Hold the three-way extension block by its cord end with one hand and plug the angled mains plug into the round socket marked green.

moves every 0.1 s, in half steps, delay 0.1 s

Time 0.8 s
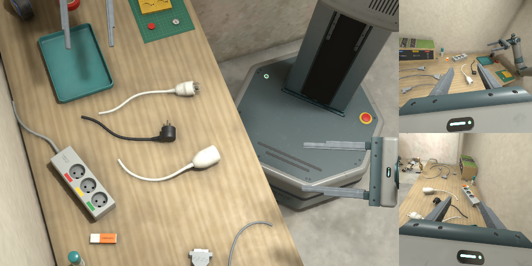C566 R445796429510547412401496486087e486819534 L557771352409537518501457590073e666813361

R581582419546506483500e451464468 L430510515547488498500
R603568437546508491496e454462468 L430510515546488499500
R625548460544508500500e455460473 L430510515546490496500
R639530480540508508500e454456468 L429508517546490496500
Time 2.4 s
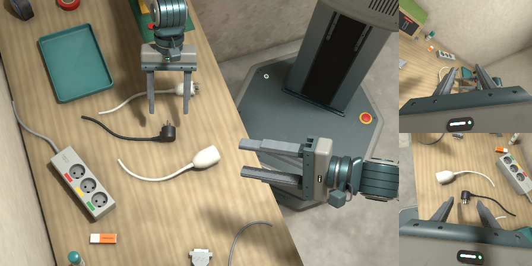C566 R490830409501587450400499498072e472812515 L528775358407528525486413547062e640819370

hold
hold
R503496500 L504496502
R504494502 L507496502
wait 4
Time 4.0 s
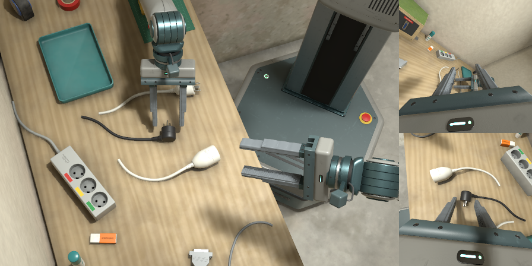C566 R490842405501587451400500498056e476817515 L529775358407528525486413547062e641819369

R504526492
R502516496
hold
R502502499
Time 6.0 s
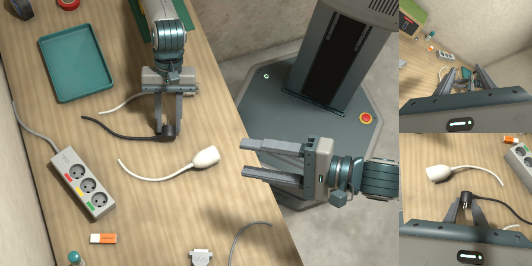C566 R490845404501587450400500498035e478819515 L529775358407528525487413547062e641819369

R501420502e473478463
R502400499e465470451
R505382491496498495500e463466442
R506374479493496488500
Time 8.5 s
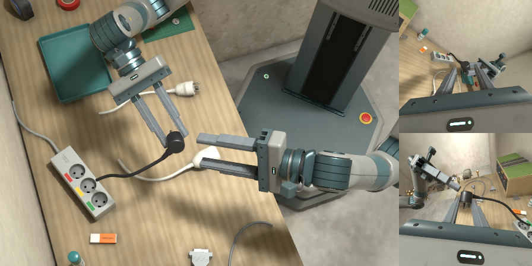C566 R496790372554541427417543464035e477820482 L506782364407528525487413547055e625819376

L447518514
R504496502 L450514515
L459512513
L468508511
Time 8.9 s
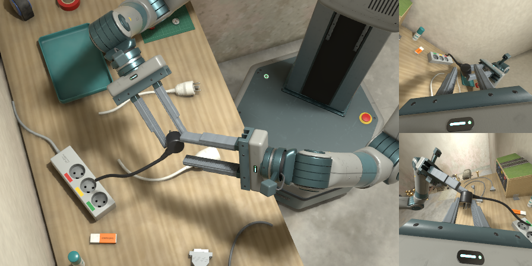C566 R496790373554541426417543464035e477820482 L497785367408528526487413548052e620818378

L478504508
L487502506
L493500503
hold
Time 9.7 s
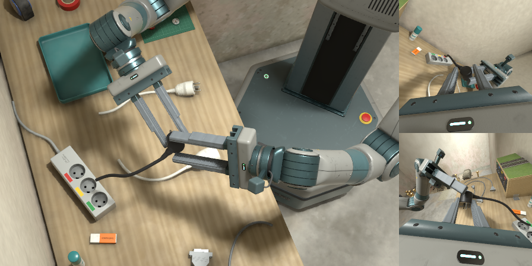C566 R496790373554541427417543464035e477820482 L494786368408528526487413548036e618818379

L504498502500500500490
L503498500500500500490
L503498500500500500490
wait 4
R503498500500500500527
hold
hold
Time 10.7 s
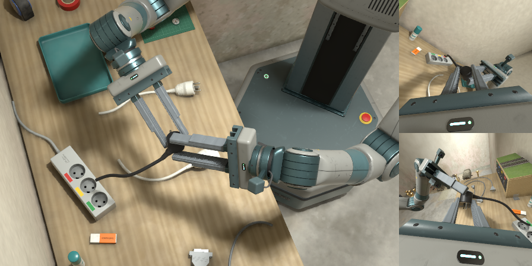C566 R496790372554541427417543464053e477820482 L494786368408528526487413548036e618818379

hold
R499496508
R492492519
R477486542 L503496503500496500500
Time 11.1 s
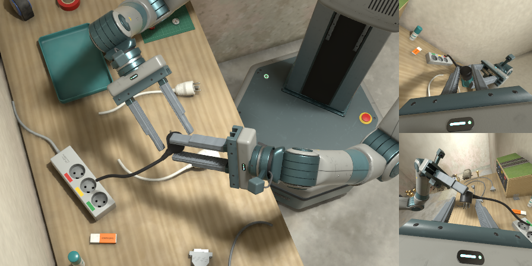C566 R496790373554541427417543464062e477820482 L494786367408528526487413548036e618818379

R458480565500498503500 L501494504500492497500
R437482572500494510500e471472550 L498490510501484492500e484502513
R420494560500490523500e464458535 L494484512501474486500
R412512538502484534503e460450514 L489490512496466483500
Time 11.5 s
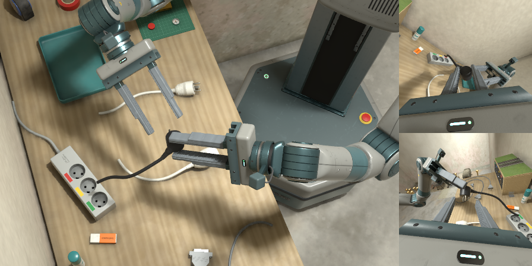C566 R488788382553543427417541463062e474817489 L493786368407530521482413547036e617818380

R413524517502482540500 L482500507486464480500
R416530501503480542504 L477514503475468479500
R417534496502482544500 L472526497467474478500e476472486
R415536494502482544504 L471536493461480477500e484464474
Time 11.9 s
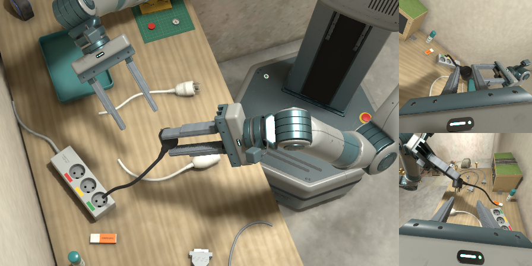C566 R474792385550555433414523454069e468809491 L490787369409542501464420548036e612817383

R415542497504484546500 L470542491457484478500e488462469
R411546498504486546504 L470544491454486478500e488454463
R408552500502488547500 L470546491454488478500e489442455
R404556503502490547505 L471546490454488478500e487430452
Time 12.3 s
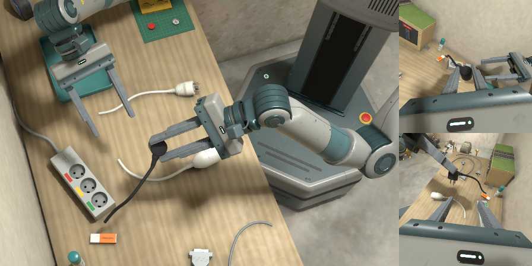C566 R457800384539569439416500446077e462801489 L483795368417551479448442563036e609809376

R403562507502492547500 L473546489455490477500e478430461
R401566508502492547504 L471546490455490477500e470410457
R399570509501494548500 L470544491455490477500e463378451
R406576504501494546504 L470544491454490478500e451354455
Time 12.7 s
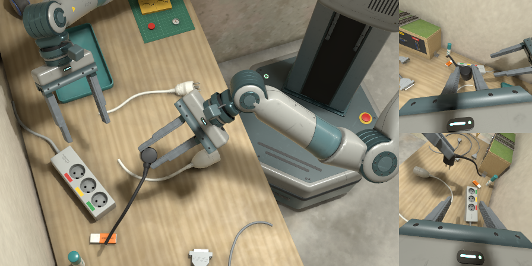C566 R441811385523578442422479441086e461798491 L478803366425553460439467571036e605795369

R421586495500496538500 L471544487455490477500e439352475
R447584486501498527500 L476554486460490479500e429372501
R473570483501500517500 L479568486464490481500e426402524
R491546486 L486574489472492484500e443440531
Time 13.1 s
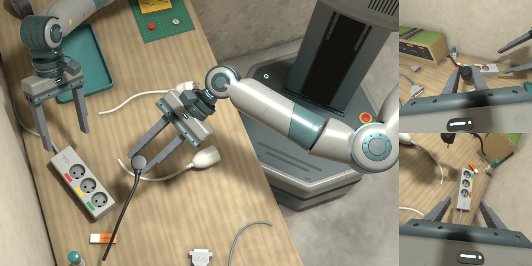C566 R430825384511581443428467439090e462801492 L473812365434549444432491573036e595774367

R499524493 L495566494482496491500e460472527
L500546497e478488518
R504500499500500500500 L503524500e488496510
hold
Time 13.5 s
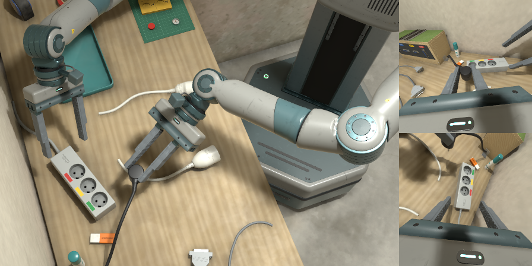C566 R430828383509581443428466439090e463802492 L471821364436547439430500572036e590770370

hold
hold
L504498502
R503498500500500500497 L503498500
R503506497 L500498497
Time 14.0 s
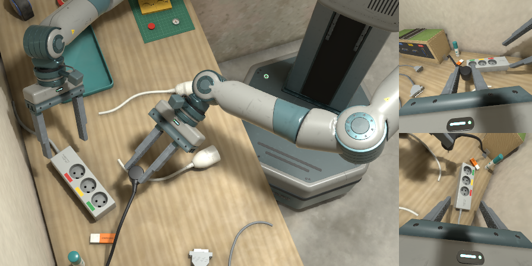C566 R430828383510581443428466439090e463802491 L471821364437547439431500572036e590770371

R502516493500500500497 L494500492
R501534489 L485502484
R500546484500500500496 L475504476
R503550482 L469504468499500498500
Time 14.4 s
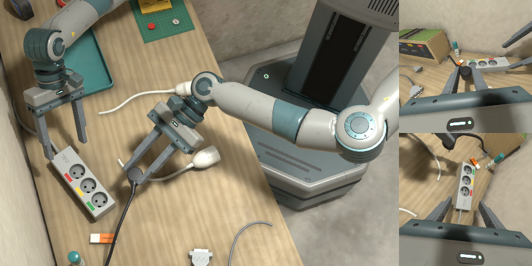C566 R430832381510581443428466439080e464803490 L470822362437547439430500572036e589770372

R505546483 L466504468
R506538485 L467504465
R506532488 L468504467
R505522491 L476502473
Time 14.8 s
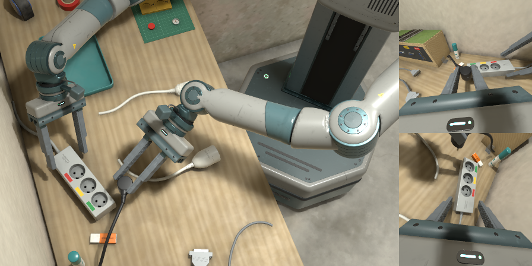C566 R430840379510581443428466439080e466806488 L464823356437548439430501572036e586771375

R503514495 L482500481
hold
hold
R503498500
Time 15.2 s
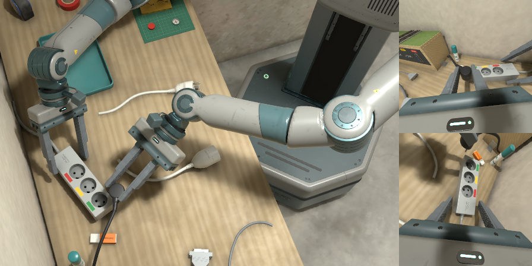C566 R430842378510581443428466439080e466807487 L461824353437548439430501572036e584771377

R503498500500500500460
R503498500500500500460
R504498502500500500460
R503500500500500503490 L503498500
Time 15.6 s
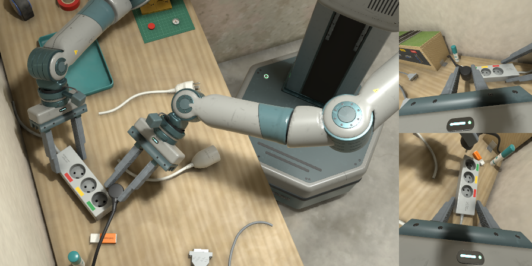C566 R430842377510581443428466439065e466806487 L460824353437548439431501572036e584771377

R503502500501500502490
R508502501501500502490
R514502501
R527502501500498500500 L503498500
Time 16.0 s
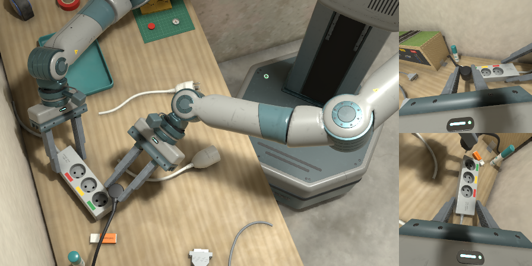C566 R430842377510581443428466439064e466806487 L460824353437548439431501572036e584771377

R538504500502496499500e510514497 L503500500
R546504499e512516496 L503504500
R548504499503496497500 L503508500
R543504499 L503510500
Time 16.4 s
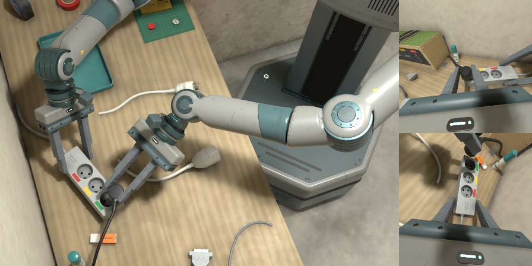C566 R435842377511582443429467438064e467808488 L460825353437548439431501572036e584771377

R533504499 L503510500
R521504501502498499500 L504508502
hold
hold
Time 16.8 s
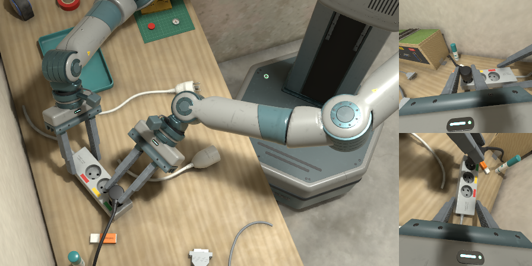C566 R440842377513582444429468437064e468809488 L460827353437548439431501572036e584773378

L503498500
hold
R506504501
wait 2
L501500502498500501500
L500502500497500503500
L498506501e487502513
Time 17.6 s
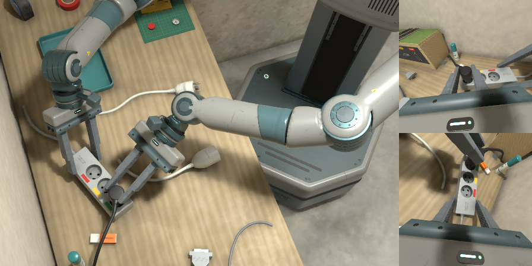C566 R440842377513582444429469437064e468809488 L460827353437547439431501572036e584773378

L500508500497500503500
L500508500
L503510500
L503510500
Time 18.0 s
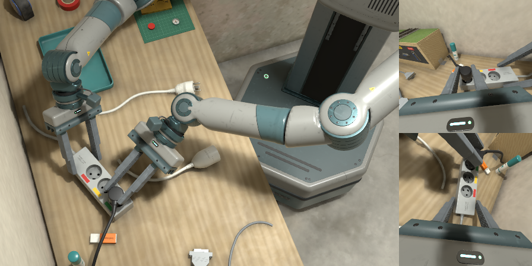C566 R440842377513582445429469437064e468809488 L460829353436546438431501572036e583773379

L503510500e490504510
L503510500e490500510
L501510502
L503510503
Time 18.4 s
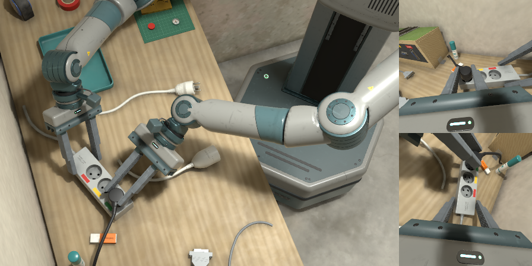C566 R440842377513582445429469437064e468809488 L460831353436546438430501572036e583774380

L504510502
L503512500
L503512500
L503514500e489504512
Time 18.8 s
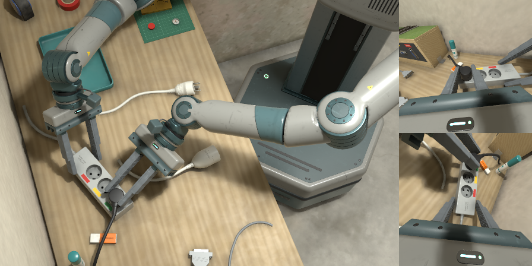C566 R440842377513582445429469437064e468809488 L460832353436545438431501572036e583774380

L502516499
L502516499
L503516500
L503518500
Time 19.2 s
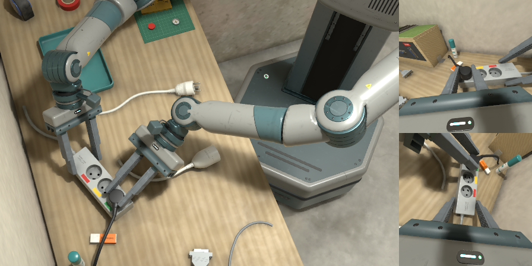C566 R440842377513582445429469437064e468809488 L460834353436545438431501572036e582775381

L503522500
L502524499e491506515
L503526500
L504528499
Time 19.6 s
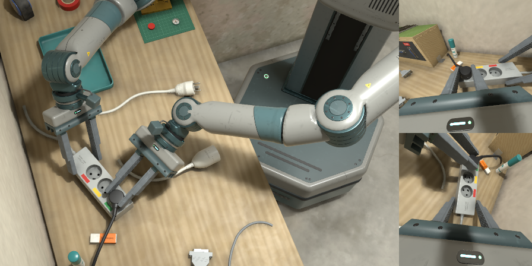C566 R440842377513583445428470437064e468809487 L460834353436544437431501572036e582775382

L504532499
L504534499
L507534499
L507534499
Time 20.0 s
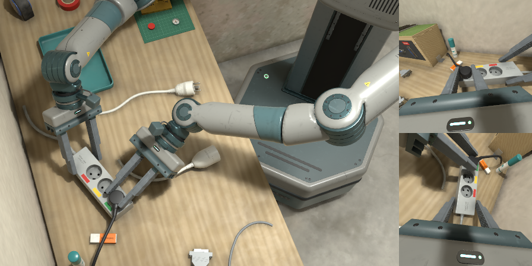C566 R440842377513583445428470437064e468809487 L460836353435543437431501572036e582776382

L507528499505500493500
R500500500500500500500e503502503 L502500499500500500500e498502504
Re500498497 Le498500504
Le498504504
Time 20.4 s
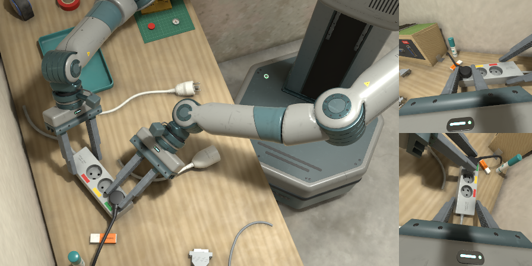C566 R440842377513583445428470437064e468809487 L460836353435543437431501572036e582776382

Re504498499
Le499508508
R503500500 Le499508508
Le501514507
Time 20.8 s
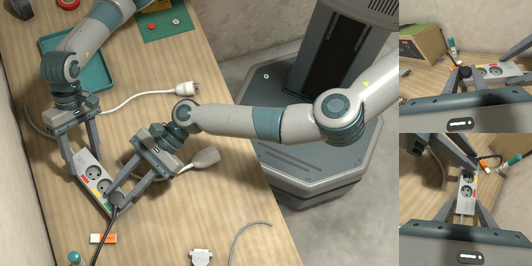C566 R440842377514583445428470437064e468809487 L459836353435543437431500572036e581774382

Le501516504
Le501516504
L504496502
L504492502
L504490502
L504486502
hold
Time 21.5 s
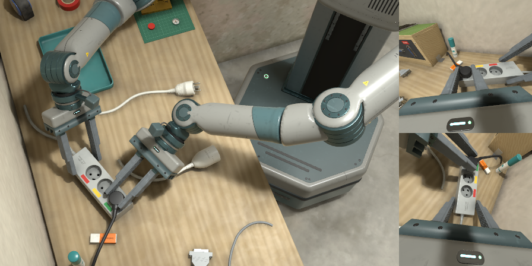C566 R440842377514582445428470437064e468809487 L460836353435543437431501572036e581773382

hold
L501492502
hold
hold
